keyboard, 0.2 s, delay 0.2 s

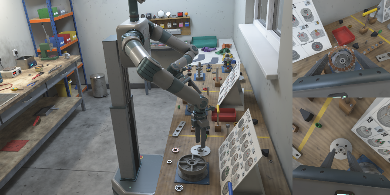R 221 897 1354, 0 100 0, 32 0 -95, 49. L 283 830 1870, 59 70 -40, -56 -1 -83, 110. Base. Camera 953, -4 40 92, 100 10 0

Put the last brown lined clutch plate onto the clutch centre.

R> a1 f14 L> a1 f10 x11
